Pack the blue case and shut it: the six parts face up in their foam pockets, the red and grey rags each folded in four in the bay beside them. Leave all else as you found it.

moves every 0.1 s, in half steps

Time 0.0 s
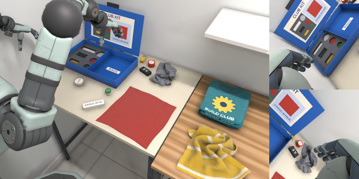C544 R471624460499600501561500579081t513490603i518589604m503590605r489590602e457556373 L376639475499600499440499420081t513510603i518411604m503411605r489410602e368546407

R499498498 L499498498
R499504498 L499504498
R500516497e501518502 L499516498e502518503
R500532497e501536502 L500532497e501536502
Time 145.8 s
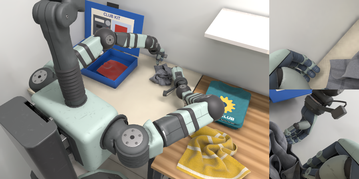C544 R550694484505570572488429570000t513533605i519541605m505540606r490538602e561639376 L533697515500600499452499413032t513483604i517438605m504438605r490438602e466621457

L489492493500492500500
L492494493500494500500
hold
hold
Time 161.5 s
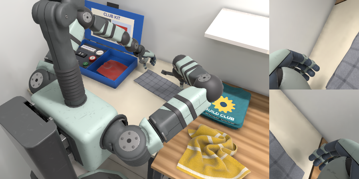C544 R561693462503600504563495578039t513513605i518565606m503565605r489565602e555618379 L517692500504600503416505446039t513486605i518435606m503435605r489435602e444600462

R500456477499492498500 L506476478500530503500
R500460464500488500500 L507484477500536503500
R503462452498484501500 L507486474500538500500e490506510
R502462445498480501500 L508488471500536500500e490508510
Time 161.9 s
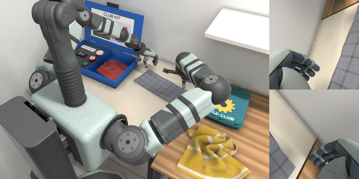C544 R562685456503600504556496583039t513513605i518565606m503565605r489565602e558613370 L519688496503600502406504467039t513486605i518435606m503435605r489435602e442598462

R503462442498478501500 L507490469501536502500
R503464442498480501500 L507490469501536502500
R504466443497480500500e518498432 L508490471501536502500
R502466445497480500500 L507490474498536501500
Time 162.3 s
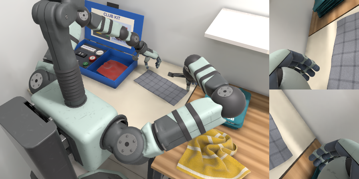C544 R563678444502600503543497590039t513513605i518565606m503565605r489565602e563610355 L521686490503600502400503493039t513486605i518435606m503435605r489435602e442599463

R503466442498480501500 L508490471498536501500
R503464442498480501500 L508490471501536502500
R503464442498480501500 L507490469501536502500
R501464443497480500500 L508490471500536503500
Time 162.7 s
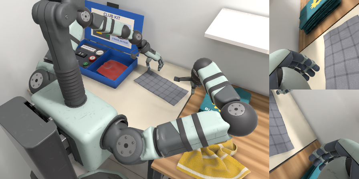C544 R564670432501600502529498596039t513513605i518565606m503565605r489565602e564610340 L523684484502600501402501519039t513486605i518435606m503435605r489435602e443600463

R501466443497482500500 L506490472498536501500
R501464443498480501500 L506490472500538500500
R502466445498480501500 L506490472501536502500
R502468448498482501500 L507490469501536502500
